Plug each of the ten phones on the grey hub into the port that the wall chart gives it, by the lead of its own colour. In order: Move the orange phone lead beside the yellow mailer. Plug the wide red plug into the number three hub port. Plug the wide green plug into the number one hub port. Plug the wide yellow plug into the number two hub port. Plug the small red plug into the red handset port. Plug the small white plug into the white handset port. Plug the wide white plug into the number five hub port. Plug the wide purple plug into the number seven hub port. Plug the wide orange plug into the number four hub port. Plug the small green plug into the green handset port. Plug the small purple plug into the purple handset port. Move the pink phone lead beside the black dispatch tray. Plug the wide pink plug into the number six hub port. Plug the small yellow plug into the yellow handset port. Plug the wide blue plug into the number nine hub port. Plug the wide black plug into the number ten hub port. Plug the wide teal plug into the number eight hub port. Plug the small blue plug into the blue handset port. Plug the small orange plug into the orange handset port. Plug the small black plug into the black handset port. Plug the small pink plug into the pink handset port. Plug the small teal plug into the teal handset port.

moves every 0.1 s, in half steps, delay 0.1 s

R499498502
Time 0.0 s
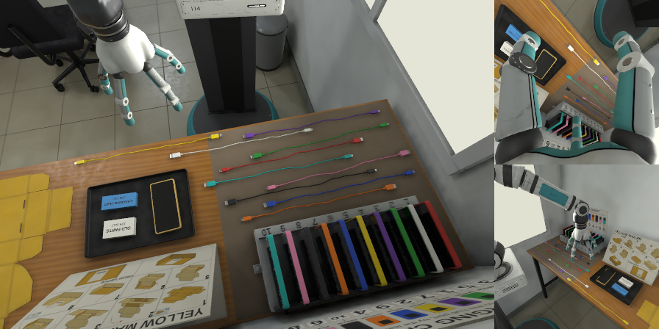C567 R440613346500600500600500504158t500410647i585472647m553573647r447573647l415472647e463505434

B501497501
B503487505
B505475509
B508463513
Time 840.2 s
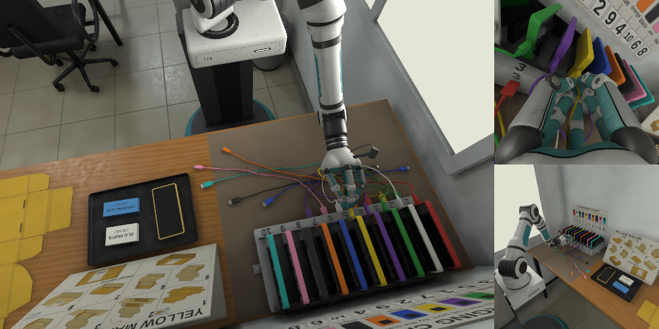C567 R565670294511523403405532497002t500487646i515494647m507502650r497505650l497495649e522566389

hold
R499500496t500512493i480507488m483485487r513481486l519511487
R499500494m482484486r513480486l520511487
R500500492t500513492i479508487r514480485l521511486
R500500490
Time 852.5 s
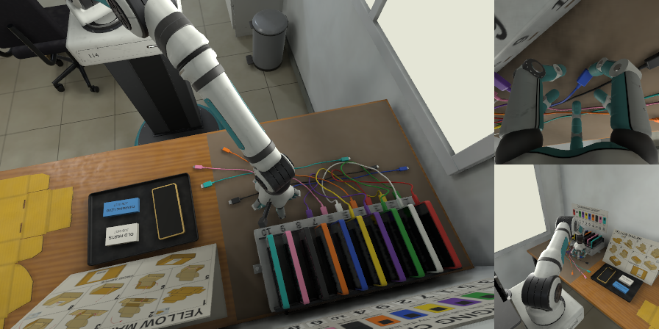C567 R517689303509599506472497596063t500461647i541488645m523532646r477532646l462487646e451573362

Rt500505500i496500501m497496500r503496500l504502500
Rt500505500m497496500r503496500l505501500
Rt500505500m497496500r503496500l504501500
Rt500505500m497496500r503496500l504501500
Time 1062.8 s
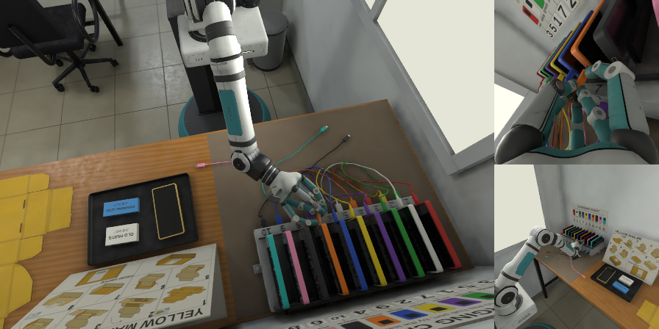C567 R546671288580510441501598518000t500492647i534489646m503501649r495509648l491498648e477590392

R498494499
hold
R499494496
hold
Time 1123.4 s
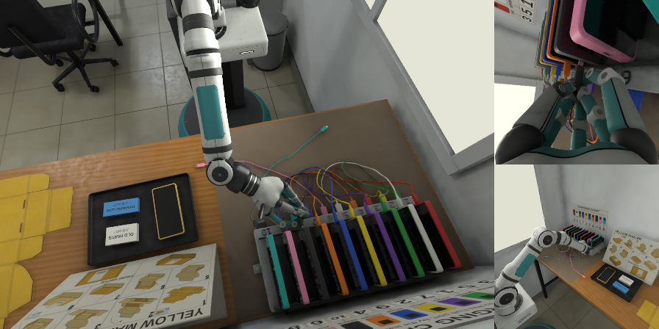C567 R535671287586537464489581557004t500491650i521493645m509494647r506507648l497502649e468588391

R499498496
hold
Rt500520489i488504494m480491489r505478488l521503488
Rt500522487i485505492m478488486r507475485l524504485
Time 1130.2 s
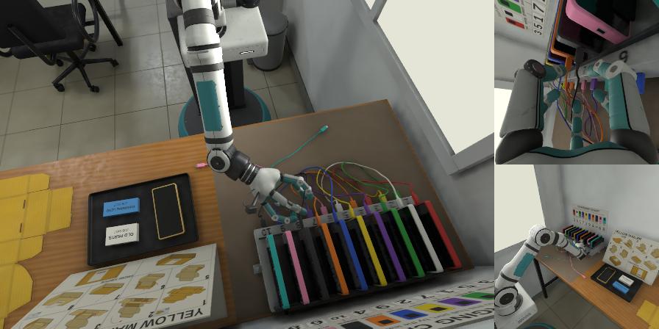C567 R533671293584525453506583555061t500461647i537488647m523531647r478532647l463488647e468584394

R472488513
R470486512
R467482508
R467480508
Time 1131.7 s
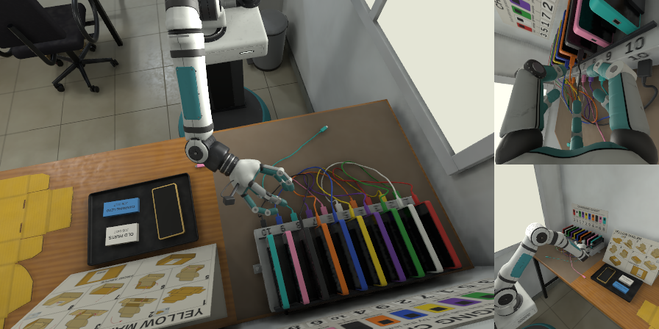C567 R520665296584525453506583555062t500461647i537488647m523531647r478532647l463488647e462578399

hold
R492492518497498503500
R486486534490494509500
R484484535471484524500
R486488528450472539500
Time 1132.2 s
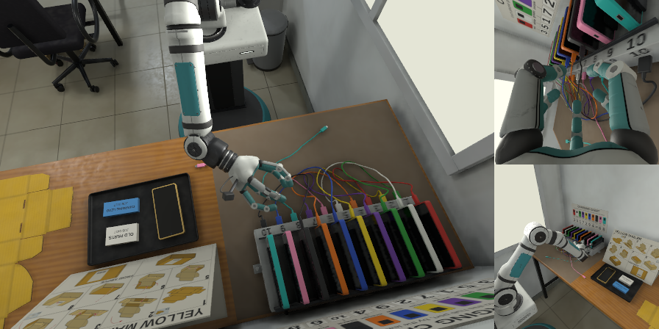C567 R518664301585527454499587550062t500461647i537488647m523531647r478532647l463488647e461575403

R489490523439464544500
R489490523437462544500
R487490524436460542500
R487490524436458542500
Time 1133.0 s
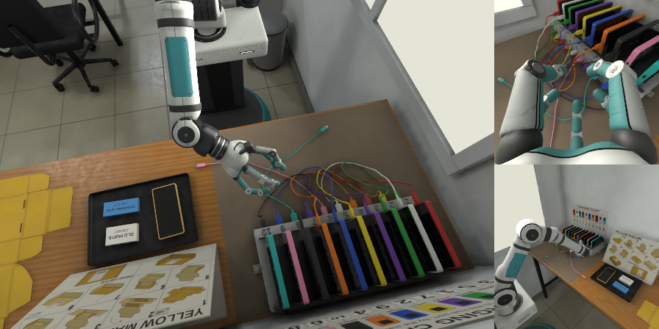C567 R513661311583547470445564447062t500461647i537488647m523531647r478532647l463488647e459569410

R482494521441452537500
R482496521441450535500
R482496521441446535500
R482496519443446535500
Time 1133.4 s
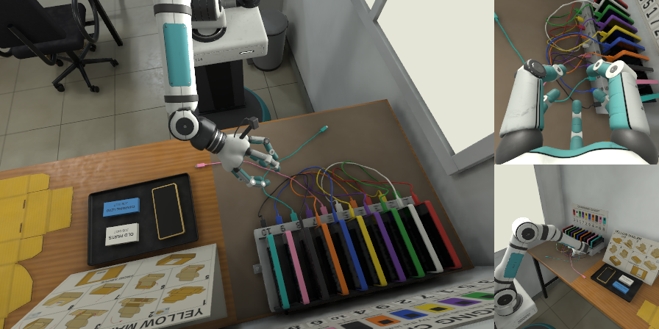C567 R509661316579557477462517409062t500461647i537488647m523531647r478532647l463488647e458566414

R482498519445444534500
R482500521446442532500
R482500519448440531500
R482502519448438531500
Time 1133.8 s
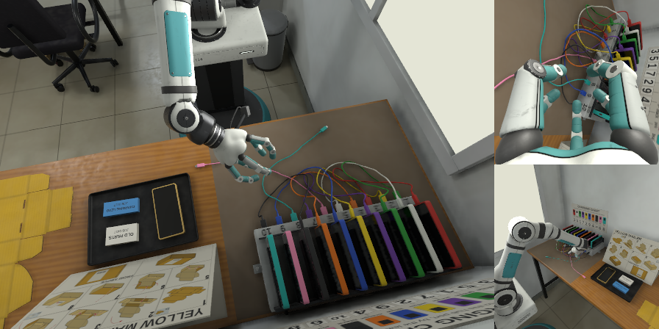C567 R506661319572567483499476403062t500461647i537488647m523531647r478532647l463488647e459565417

R484504518450436531500
R484506518454434530500
R484508518456432529500
R484508518458430529500
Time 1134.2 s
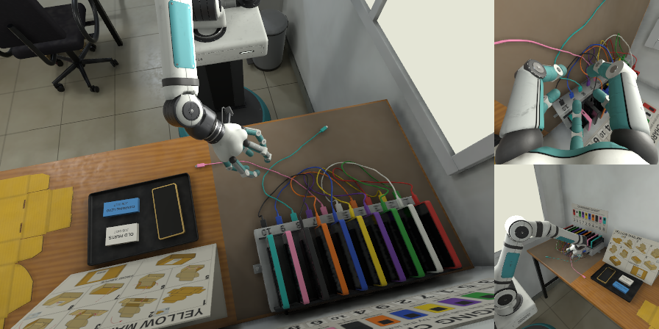C567 R502663324561578489556447436062t500461647i537488647m523531647r478532647l463488647e460563419

R483510516460430528500
R483510515461428526500
R483510516465426525500
R485512516467426527500
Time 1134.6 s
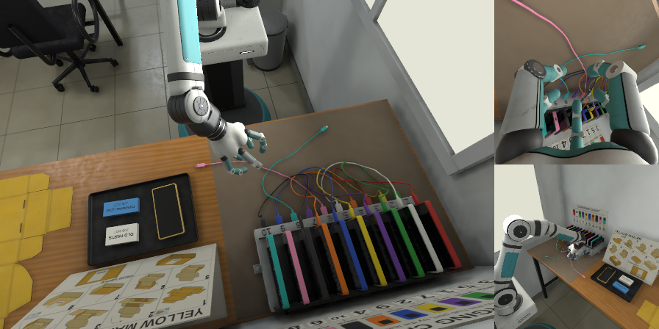C567 R498665327550586493585449484062t500461647i537488647m523531647r478532647l463488647e461563420

R485512516469424526500
R485512516471422524500
R485514514475420523500
R485514514477420524500
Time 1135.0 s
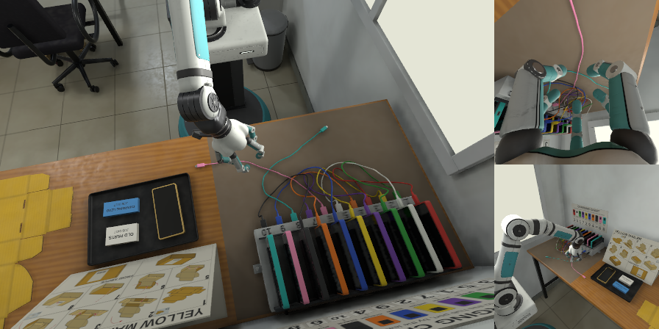C567 R495669330534594497581472552062t500461647i537488647m523531647r478532647l463488647e463562421

R485514514481420523500
R485514516482422521500
R485514514488432517500
R485514514494444516500
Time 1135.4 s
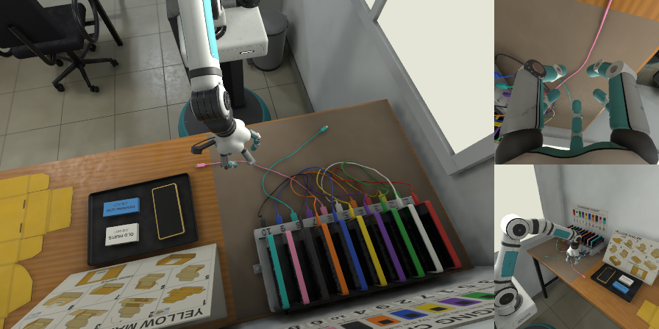C567 R491673333519598499539493592062t500461647i537488647m523531647r478532647l463488647e464562422

R483516515499464511500
R483516515501484504500
R488508511500496502500
R493502506
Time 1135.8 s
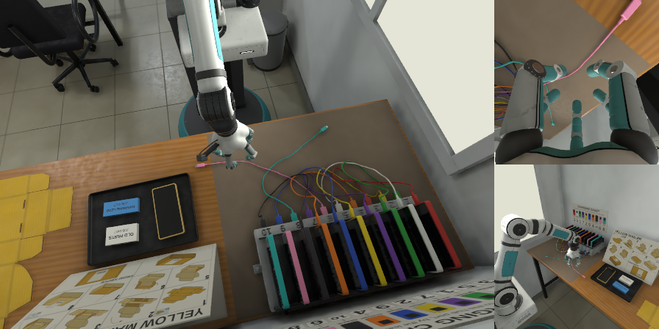C567 R488676336513599502517496598062t500461647i537488647m523531647r478532647l463488647e465562422

hold
hold
B500499500
B500491500
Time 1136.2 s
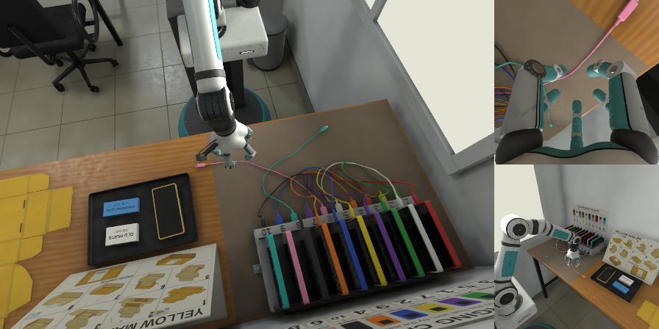C567 R488676336512599502517496598062t500461647i537488647m523531647r478532647l463488647e465562422

B500476500
B500461500
R492498500 B500451499
B501449499
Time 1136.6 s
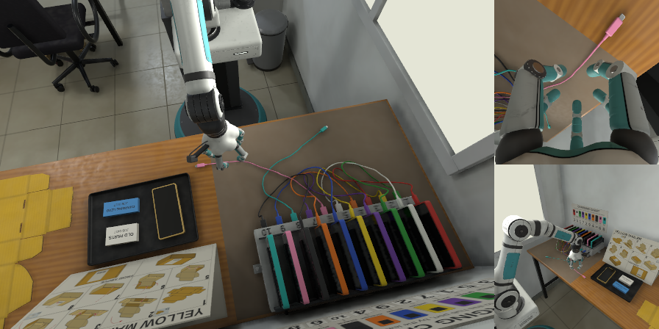C567 R479676335512599502517496598062t500461647i537488647m523531647r478532647l463488647e455562420

B501454500
B500466500
B500482500
hold
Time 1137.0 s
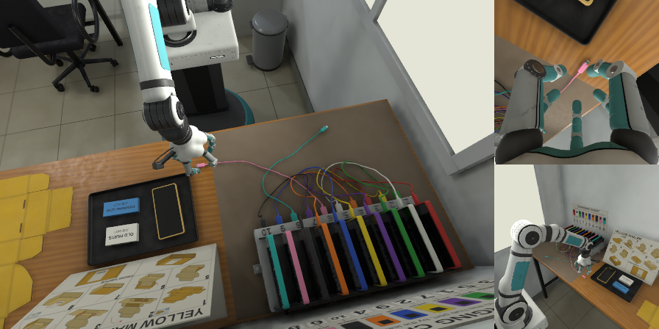C567 R457676330512599502518496598062t500461647i537488647m523531647r478532647l463488647e435562416

hold
hold
hold
hold
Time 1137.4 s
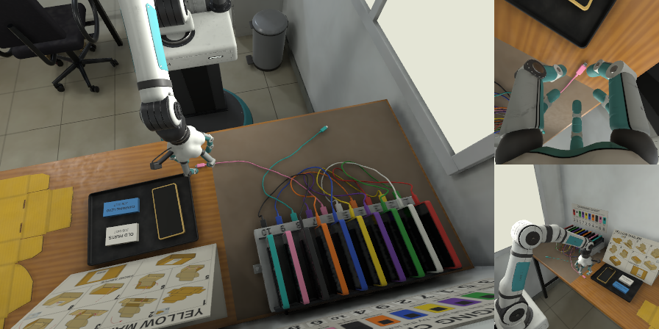C567 R458676330512599502518496598062t500461647i537488647m523531647r478532647l463488647e435562416

hold
hold
R500500502
R505514503
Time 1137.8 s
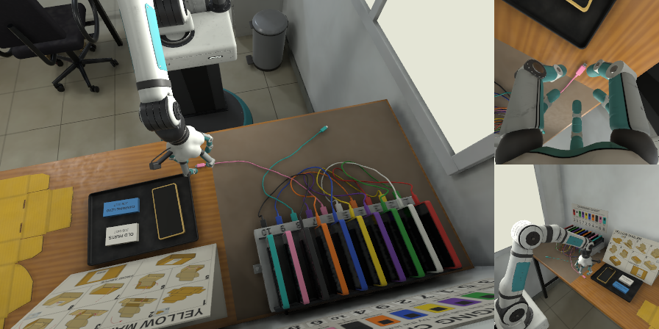C567 R458677330512599502518496598062t500461647i537488647m523531647r478532647l463488647e435562415

R512528505
R514530507500498500500
R512524505
R509520504
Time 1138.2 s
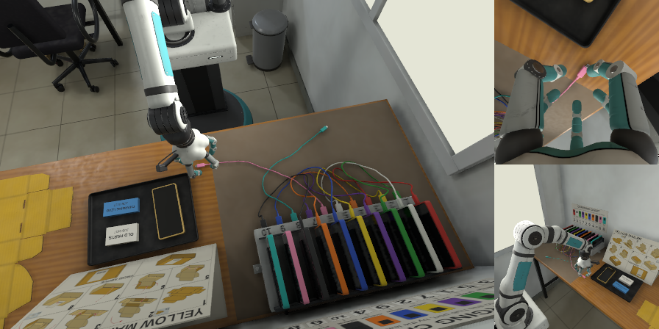C567 R461683331512599502517496599062t500461647i537488647m523531647r478532647l463488647e437564413

R507520504
R503520503
R499522502
R498520500
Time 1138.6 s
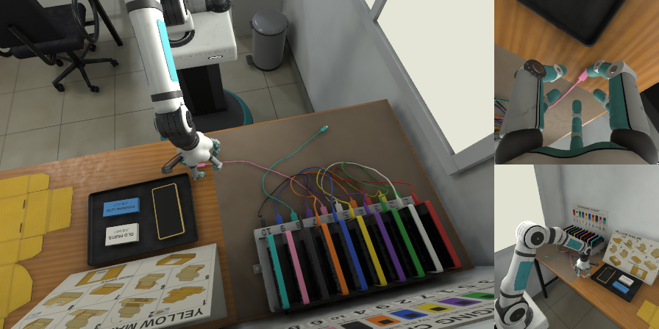C567 R462687331512599502517496599062t500461647i537488647m523531647r478532647l463488647e437565411

R499516502
R499508502
hold
hold
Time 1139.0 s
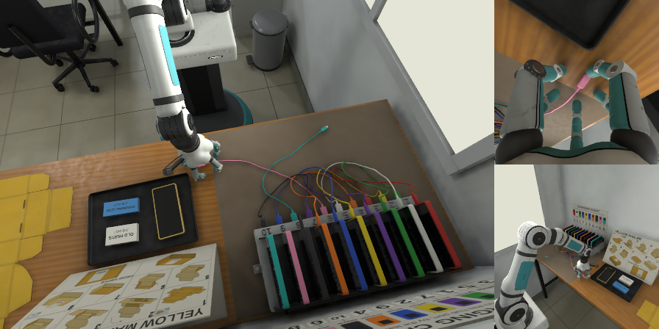C567 R462690331511599502517496599062t500461647i536488646m523531647r478532647l463488647e438566410

hold
Ri501499502
hold
R500502502500500498500
Ri502499502
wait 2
R499492502
R500482502i502499501
R502478501
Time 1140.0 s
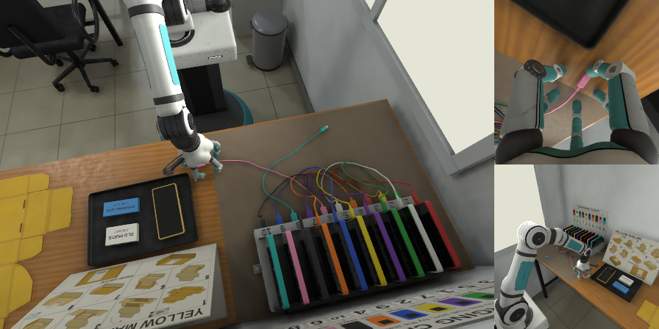C567 R462689331512599502517496599062t500461647i538488648m523531647r478532647l463488647e438565411

R502478501i500500499
Ri499500499
hold
R499498502
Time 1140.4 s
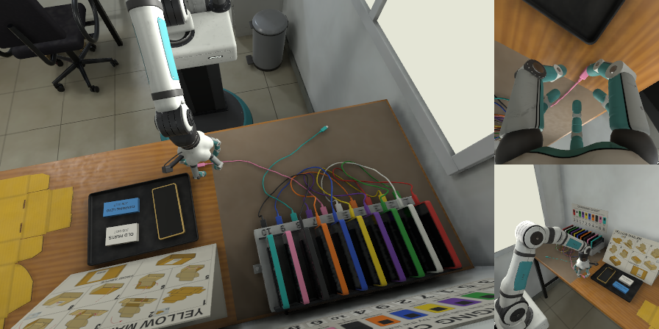C567 R463686331512599502517496599062t500461647i537488647m523531647r478532647l463488647e438565412

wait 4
R500498502
R500506502
R498516500
R498522500
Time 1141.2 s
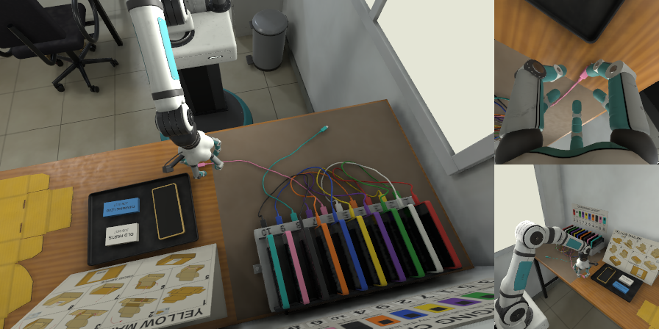C567 R463687332512599502517496599062t500461647i537488647m523531647r478532647l463488647e438565411

R499518502500502500500
R499510502
hold
Ri502500502
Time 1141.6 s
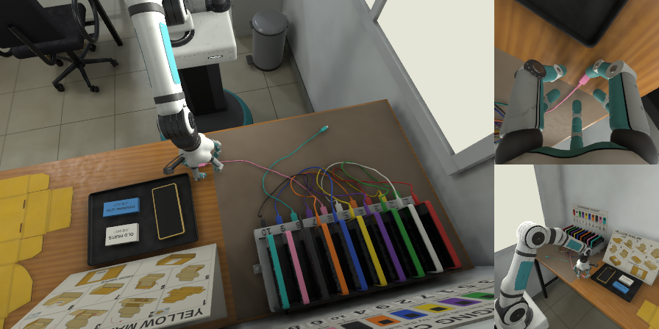C567 R463689331511599501518497598062t500461647i535488645m523531647r478532647l463488647e438565410

hold
Ri503499503
hold
hold
R501508504i504499503
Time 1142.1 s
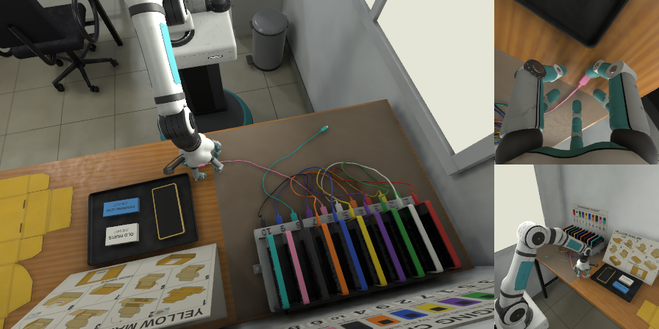C567 R463689331511599501518497598062t500461647i535489646m523531647r478532647l463488647e438566410

hold
hold
R501510504500498500500t500504500i500500502m498498500r502497500l503501500
R501510506499496504500t500506500i497501501m497496500r503495500l505502500
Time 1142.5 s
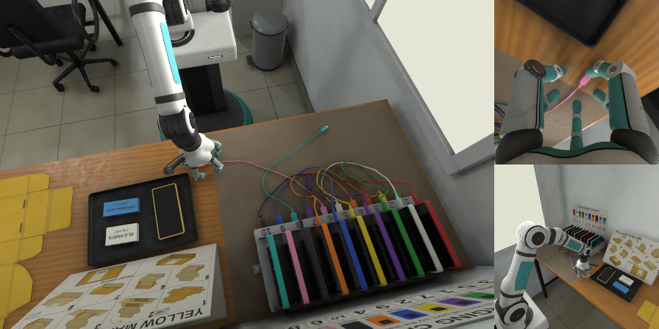C567 R463689331510599501518497598062t500461647i536489646m523531647r478532647l463488647e438566410

R503512505499496504500i496501501
R503512505501498504500t500506500m497496500r503495500l505502500
R503512505501498504500t500506500m497496500r503495500l505501500
R503512505499498504500t500506500i497501501m497496500r503495500l505501500
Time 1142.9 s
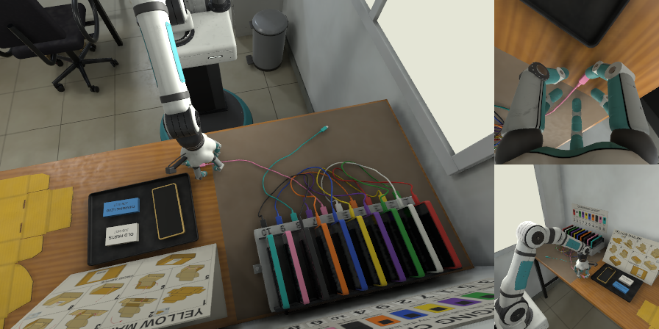C567 R463689331505600500515499599049t500468647i534489646m520527647r481526647l468490647e440566410

R503512505499498504500t500506500i497501501m497496500r503495500l505501500
R503512505501496506500t500506500m497496500r504495500l505502500
R501512504501496506500t500506500m497496500r504495500l505502500
R501512504499498504500t500506500i496501501m497496500r504495500l505502500
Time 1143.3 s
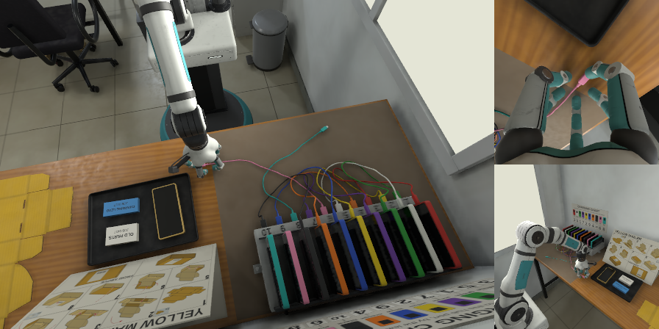C567 R463690332499600500514501599038t500475647i534489646m517523647r484522647l473491647e441566410

R501512506t500506500m497496500r504495500l505502500
Rt500506500m497496500r504495500l505502500
Rt500506500m497496500r504495500l505502500
Rt500506500m497496500r504495500l505502500
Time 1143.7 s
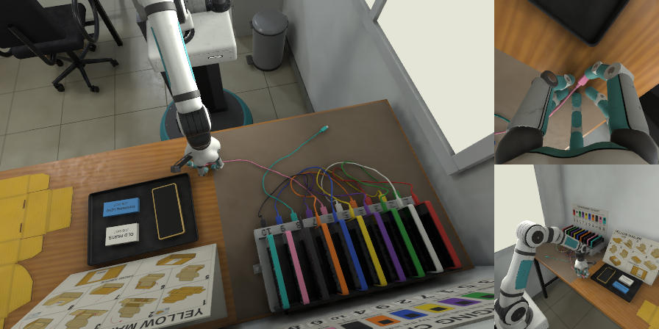C567 R463690332496600499513502599023t500483647i533489646m513518647r489515647l479493647e442566410

Rt500506500m497496500r504494500l505502500
Rt500506500m497495500r504494499l506502500
Rt500506500i501500501m497495500r504494499l506501500
Rt500506499m497495499r505493500l506502499
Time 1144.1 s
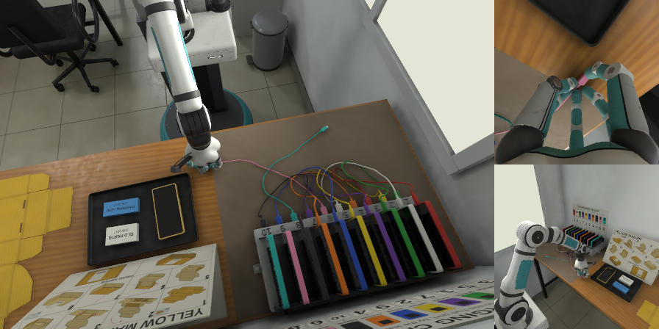C567 R463690332496600499513502599012t500489647i533489646m510514647r492510648l484495647e442566410

R501510504t500507499m496495499r505493501l506502499
Rt500507500i501500501m499499500r505493500l507502499
Rt500507500m499500500r505493498
Rr501497499l509502501
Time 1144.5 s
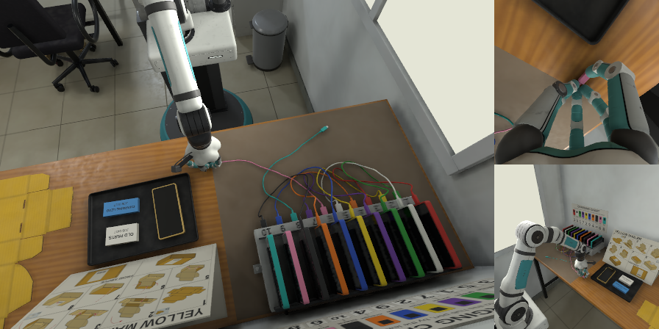C567 R463690332496600499512502599001t500495649i535488647m509510647r497506650l487497649e442566411

Rt500504498l511502500
Rl512502498
Rt500504497m497498498r501495498
Rt500509496i494502498m494494496r504491495l512502493
